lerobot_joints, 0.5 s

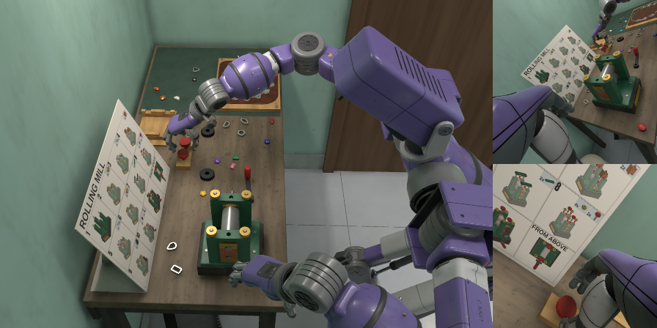R joints 130 43 -110 73 76 -46 40, 697 -261 79, 0 0 -100, 100 0 0, 45, tips 15 17 124, 24 77 126, 6 77 125, -10 40 66. L joints 133 84 -72 113 107 -78 -7, 448 310 273, 0 0 -100, -77 64 0, 96, tips 15 12 123, 21 -106 124, 4 -106 125, -13 -107 122. Torso joints 316. Base. Camera 471 720 1095, 2 -67 -74, -100 -3 -1
{"right_j1.pos": 129.7, "right_j2.pos": 42.7, "right_j3.pos": -109.7, "right_j4.pos": 72.7, "right_j5.pos": 75.8, "right_j6.pos": -45.5, "right_j7.pos": 40.0, "right_grip.pos": 47, "right_thumb_x.pos": 14.8, "right_thumb_y.pos": 16.7, "right_thumb_z.pos": 124.2, "right_index_x.pos": 23.8, "right_index_y.pos": 76.6, "right_index_z.pos": 125.5, "right_middle_x.pos": 6.0, "right_middle_y.pos": 76.8, "right_middle_z.pos": 125.4, "right_ring_x.pos": -10.0, "right_ring_y.pos": 40.1, "right_ring_z.pos": 65.7, "left_j1.pos": 133.2, "left_j2.pos": 84.1, "left_j3.pos": -71.8, "left_j4.pos": 112.9, "left_j5.pos": 107.4, "left_j6.pos": -78.2, "left_j7.pos": -7.3, "left_grip.pos": 100, "left_thumb_x.pos": 15.0, "left_thumb_y.pos": 12.0, "left_thumb_z.pos": 123.1, "left_index_x.pos": 21.1, "left_index_y.pos": -105.7, "left_index_z.pos": 124.2, "left_middle_x.pos": 4.0, "left_middle_y.pos": -106.2, "left_middle_z.pos": 125.3, "left_ring_x.pos": -12.5, "left_ring_y.pos": -106.9, "left_ring_z.pos": 121.5, "t1.pos": 316.4, "forward.pos": 0.0, "left.pos": 0.0, "turn_left.pos": 0.0}

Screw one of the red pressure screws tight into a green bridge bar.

{"right_j1.pos": 128.4, "right_j2.pos": 42.5, "right_j3.pos": -109.5, "right_j4.pos": 71.2, "right_j5.pos": 75.2, "right_j6.pos": -44.2, "right_j7.pos": 40.0, "right_grip.pos": 47, "right_thumb_x.pos": 15.3, "right_thumb_y.pos": 17.2, "right_thumb_z.pos": 124.9, "right_index_x.pos": 23.8, "right_index_y.pos": 76.8, "right_index_z.pos": 125.5, "right_middle_x.pos": 6.0, "right_middle_y.pos": 76.8, "right_middle_z.pos": 125.4, "right_ring_x.pos": -10.1, "right_ring_y.pos": 40.7, "right_ring_z.pos": 65.3, "left_j1.pos": 133.2, "left_j2.pos": 84.0, "left_j3.pos": -71.9, "left_j4.pos": 112.9, "left_j5.pos": 107.4, "left_j6.pos": -78.2, "left_j7.pos": -7.3, "left_grip.pos": 100, "left_thumb_x.pos": 15.0, "left_thumb_y.pos": 12.0, "left_thumb_z.pos": 123.1, "left_index_x.pos": 21.1, "left_index_y.pos": -105.7, "left_index_z.pos": 124.2, "left_middle_x.pos": 4.0, "left_middle_y.pos": -106.2, "left_middle_z.pos": 125.3, "left_ring_x.pos": -12.5, "left_ring_y.pos": -106.9, "left_ring_z.pos": 121.5, "t1.pos": 316.5, "forward.pos": -0.1, "left.pos": 0.0, "turn_left.pos": 0.0}
